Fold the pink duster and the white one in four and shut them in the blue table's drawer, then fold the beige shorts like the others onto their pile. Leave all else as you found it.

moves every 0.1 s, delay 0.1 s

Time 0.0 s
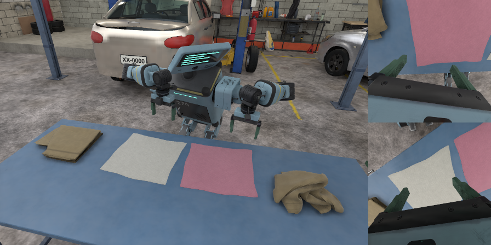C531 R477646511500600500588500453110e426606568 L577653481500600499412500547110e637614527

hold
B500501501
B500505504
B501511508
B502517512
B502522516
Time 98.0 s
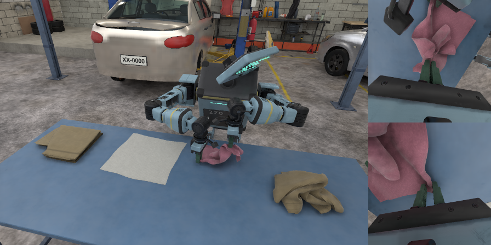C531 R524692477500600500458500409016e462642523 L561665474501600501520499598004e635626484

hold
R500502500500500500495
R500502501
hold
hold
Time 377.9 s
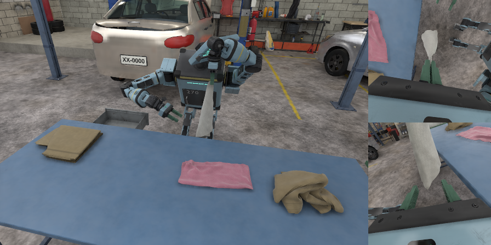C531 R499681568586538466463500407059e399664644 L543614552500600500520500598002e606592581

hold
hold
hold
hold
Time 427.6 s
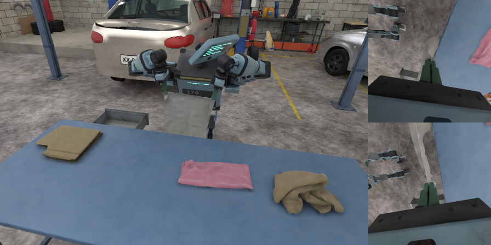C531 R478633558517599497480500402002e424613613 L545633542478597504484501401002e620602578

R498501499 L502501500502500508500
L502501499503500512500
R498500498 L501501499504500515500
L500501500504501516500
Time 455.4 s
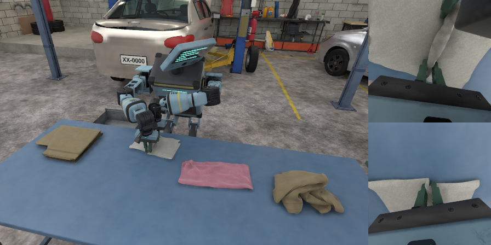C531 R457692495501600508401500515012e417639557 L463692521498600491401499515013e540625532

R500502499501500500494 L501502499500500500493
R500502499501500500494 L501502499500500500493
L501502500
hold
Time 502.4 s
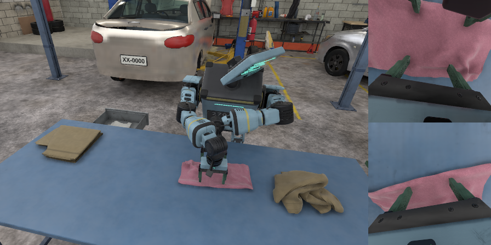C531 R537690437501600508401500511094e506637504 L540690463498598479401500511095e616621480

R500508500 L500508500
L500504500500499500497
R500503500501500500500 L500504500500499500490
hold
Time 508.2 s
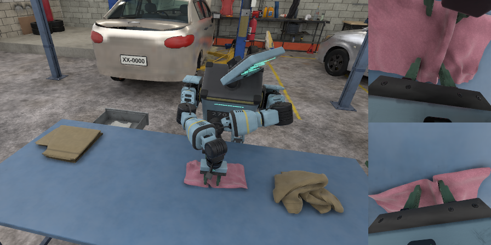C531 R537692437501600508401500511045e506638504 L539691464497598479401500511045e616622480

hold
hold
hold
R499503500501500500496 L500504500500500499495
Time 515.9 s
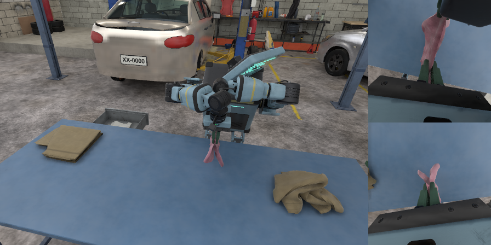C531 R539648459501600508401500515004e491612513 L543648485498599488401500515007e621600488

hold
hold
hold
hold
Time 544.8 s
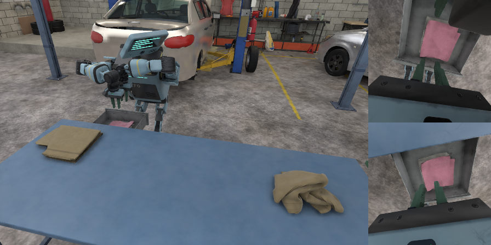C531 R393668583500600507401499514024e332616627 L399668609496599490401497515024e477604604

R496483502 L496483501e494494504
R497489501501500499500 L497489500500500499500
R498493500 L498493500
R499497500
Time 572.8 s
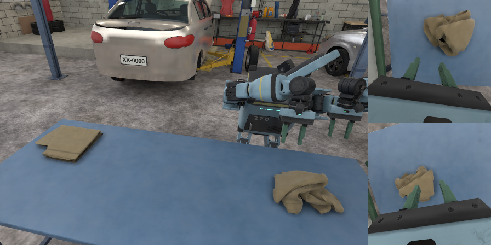C531 R607625426493594467402499520049e567604500 L668633449494596473407505536049e741607483

hold
hold
hold
hold
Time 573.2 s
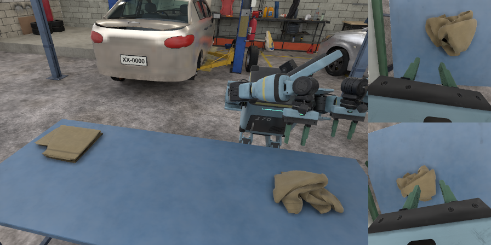C531 R609625425493594467402500520049e569604499 L670633449494596473407505536049e743607483

hold
R500502499 L500501499500501500500
R499504497 L500502497500502499500
R500509494 L500504494500504499500
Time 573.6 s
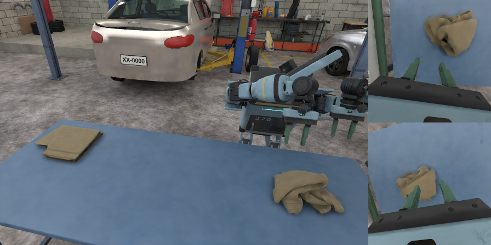C531 R609626425493594467402500520049e569605499 L670633448494596473407505537049e743607482

R501513491499500500500 L501505492500506499500
R501517488 L501507489500507498500
R500520487499500500500 L501509486499509497500
R500522485498500501500 L501510485499510497500
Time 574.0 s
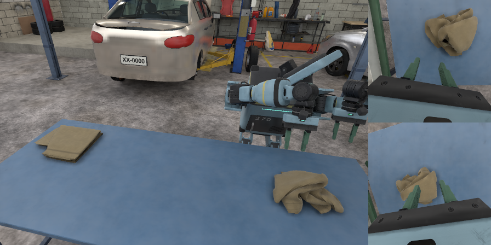C531 R609630422493594466402500520049e570607498 L671635445494596474411507544049e743608482

R500522485 L501509485500510498500
R501522485499500500500 L501509485500510498500
R501523484499500500500 L501509485499511497500
R500523484498500500500 L501510485499511497500
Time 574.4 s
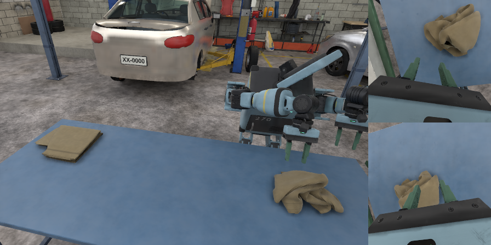C531 R610641414492593464402500520049e573614495 L672639438494596474420511559049e742612479

R501523485 L501510485499510497500
R500521485498500501500 L501510485500510497500
R500522485 L501509485500510497500
R500522485499500500500 L501509485499510498500e498503498
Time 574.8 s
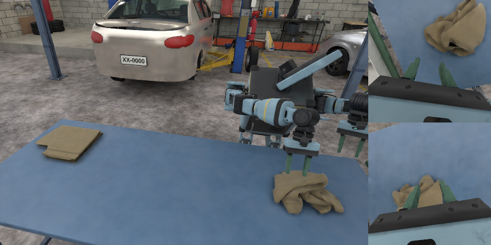C531 R610651408492592462402499520049e577619493 L672644431495597475431515571049e741615477

R500521485498500500500 L501509486499510498500e499502499
R501517488 L501507488499508498500
R501514491 L501506491500506498500
R501509493 L500504494500505499500
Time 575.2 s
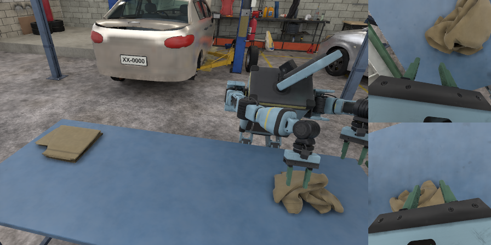C531 R611659402492592461402500520049e581623491 L673647426495597475440517578049e740616477

R500506496 L500502496
R500503498 L500501498499501500500
hold
hold
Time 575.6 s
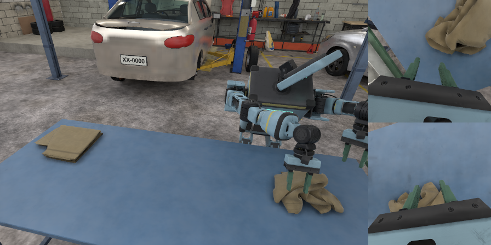C531 R611662400492592461402500520049e584625491 L673648424494597474445518581049e740617476

hold
R500501500
R500504500500500500503
R501509500501500500500
R502513501
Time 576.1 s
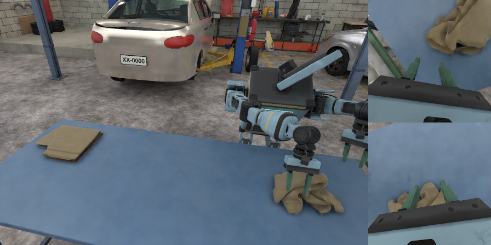C531 R611664400492592461402500520052e584626491 L673648424494597474444518581049e740617476

R503517502502500500500
R501521502503500499500
R502523501503500499500
R502522501503500499503
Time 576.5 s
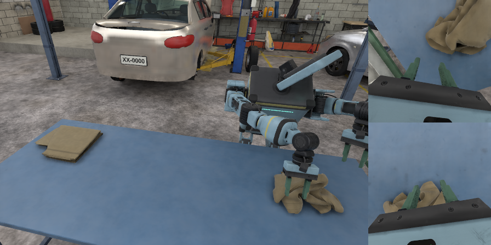C531 R612672401493593464402500520052e584630490 L673648424494597474444518581049e740617476

R502522502503500499500
R501522502503500499500
R501523502503500499500
R501522503503500499500
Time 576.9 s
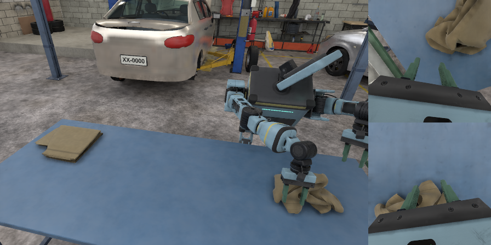C531 R613682402494595469402500520055e586635490 L673648424494597474444518581049e740617476

R501518503503500500500
R500514502503500500500
R501510501
R501507501
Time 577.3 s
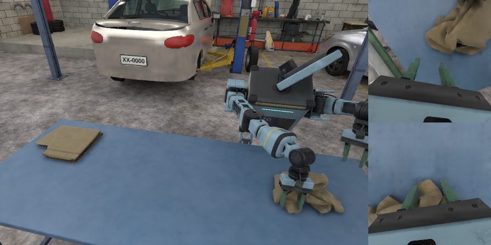C531 R613688403494596473402500520055e588638490 L673648424494597474444518581049e740617476

R500504500
R499503500
R500504500
R500505500
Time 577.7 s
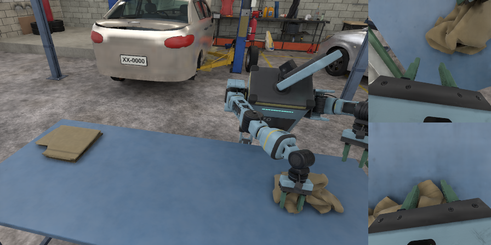C531 R613690403494596473402500520055e588639490 L673648424494597474444518581049e740617476

R500505500
R500504500
R500504500
R500504500501500500500
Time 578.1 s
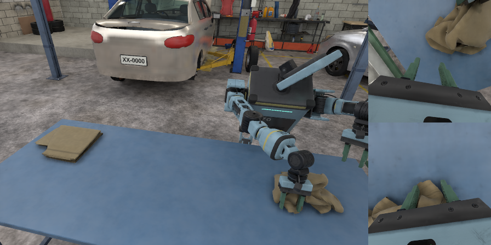C531 R613691403494596472402500520055e587640490 L673648424494596474444518581049e740617476

hold
hold
R500503500500500500495
R500503500500500500491
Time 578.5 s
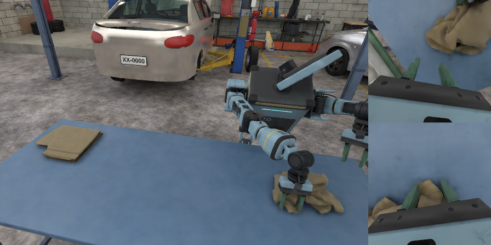C531 R613691403495596473402500520050e588640490 L673648424494597474444518581049e740617476

hold
hold
R499503500501500501494
hold
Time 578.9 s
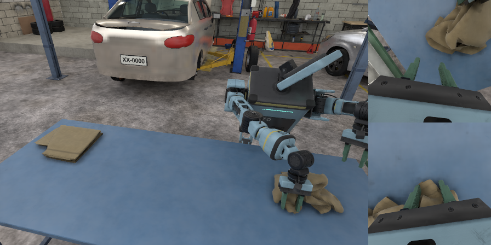C531 R613691403495596473402501520041e587640490 L673648424494597474444518581049e740617476

hold
hold
R499503500500500500497
hold
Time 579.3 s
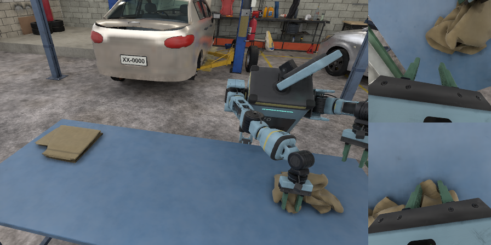C531 R613691403495596473402500520037e589640490 L673648424494597474444518581049e740617476

hold
hold
R499503500500500501495
hold
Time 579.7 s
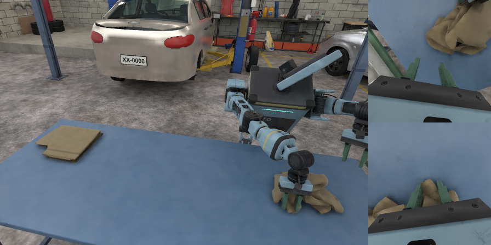C531 R613691403495596473402500520033e588640490 L673648424494596474444518581049e740617476

hold
hold
R499503500501501500496
hold
hold
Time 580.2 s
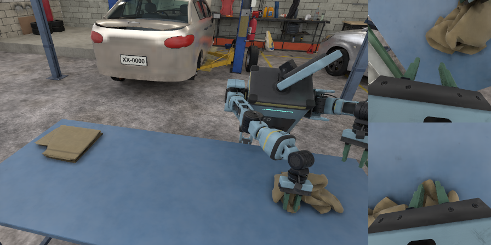C531 R613691403495596473402500521029e589640490 L673648424494597474444518581049e740617476

hold
R500503500500500501495
hold
R499503500
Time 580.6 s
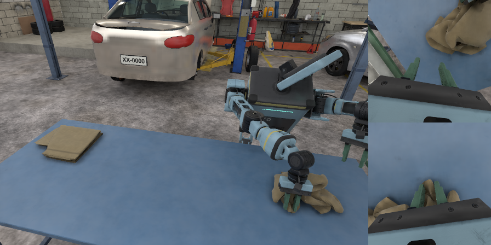C531 R613691403494596473402500521024e589640490 L673648424494597474444518581049e740617476

hold
R499503500500500500496
hold
R499503500
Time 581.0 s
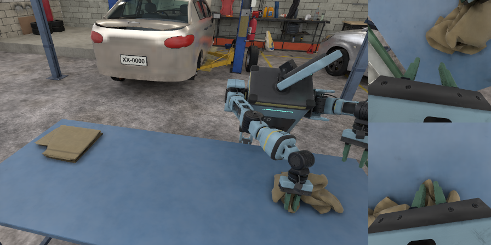C531 R613691403494596473402500521021e588640490 L673648424494596474444518581049e740617476

hold
R499503500501500500495
hold
hold
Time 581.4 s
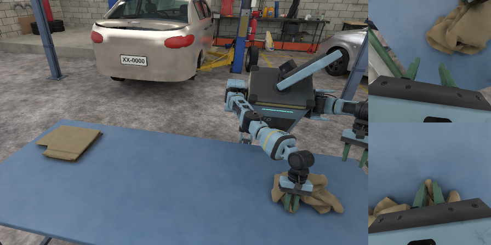C531 R613691403495596473402500521017e589640490 L673648424494597474444518581049e740617476

hold
R499503500500500500495
hold
R499503500
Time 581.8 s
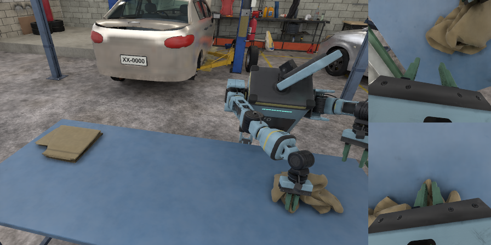C531 R613691403495596473402500520013e588640490 L673648424494596474444518581049e740617476

hold
R499503500500500501494
R499503500500500501494
hold
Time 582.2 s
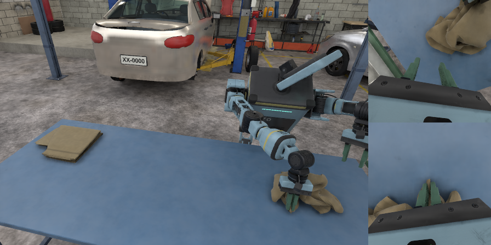C531 R613691403494596473402500520007e588640490 L673648424494596474444518581049e740617476

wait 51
R499501500
R499498500
R499492500
R499486500
R500479501499500500500
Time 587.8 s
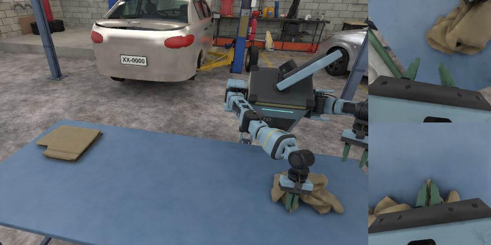C531 R613688403494596473402500520007e588638490 L673648424494597474444518581049e740617476

R499475502498500500500
R497474503
R496474504498500500500
R496474505497500501500
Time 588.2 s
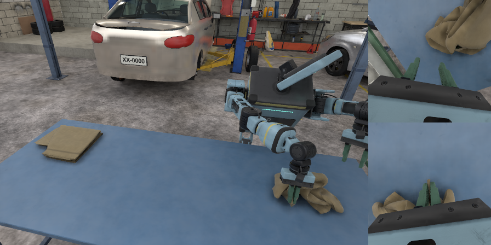C531 R612678404494595471402500520006e582632490 L673648424494597474444518581049e740617476

R492474507497500501500
R491475508498500501500
R490476509498500500500
R490476510498500500500
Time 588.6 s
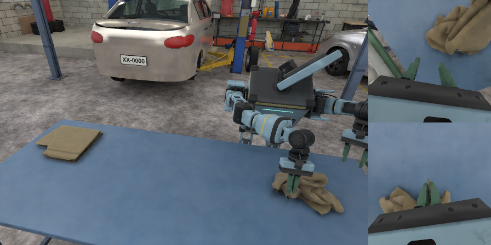C531 R609667407493594466402500520006e572626491 L673648424494597474444518581049e740617476

R488477510498500501500
R488477510498500501500
R489478510498500500500
R488478511498500500500
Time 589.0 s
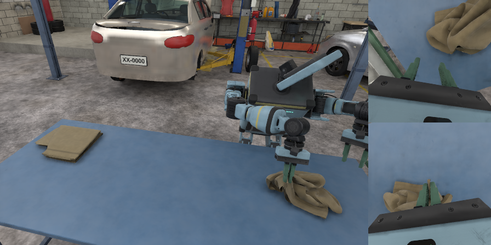C531 R603657411492593463402500520006e564621494 L673648424494597474444518581049e740617476

R487479512
R486480512499500500500
R486482512498500501500
R488485510
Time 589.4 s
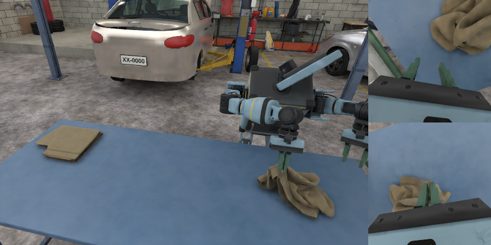C531 R598649415492592461402500520006e558617496 L673648424494597474444518581049e740617476

R490488509499500500500
R493492506
R495495504
hold
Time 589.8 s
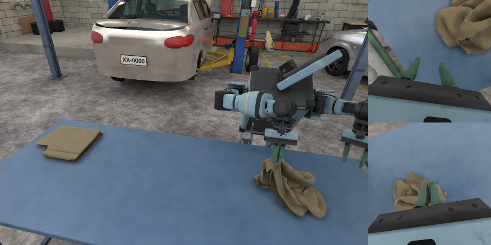C531 R593643418492591459402500520006e551615499 L673648424494597474444518581049e740617476

hold
R500499500
hold
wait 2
L497500498
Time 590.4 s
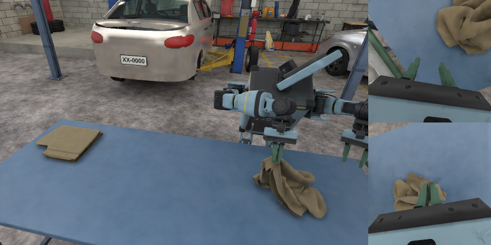C531 R593643419492591459402500520006e551615499 L673648424494597474444518581049e740617476

L494500495501499501500
L488500491501497502500
L482500488501495503500
L475501484501494505500
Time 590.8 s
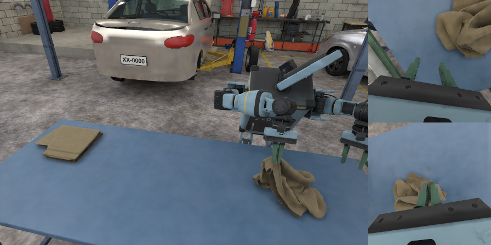C531 R593643419491591459402500520006e552615499 L670648421493597475442516580049e737617475

L471502481501493506500
L470504480501493506500
L469505480502493506500
L469504481502492506500e469502495
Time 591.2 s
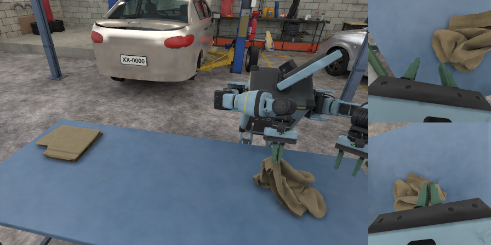C531 R593643419491591459402500520006e552615499 L658649412487596476433509573049e725618471

L470505483501492506500e470500496
L470505485500492506500
L471507486501493505500
L470510487500494503500
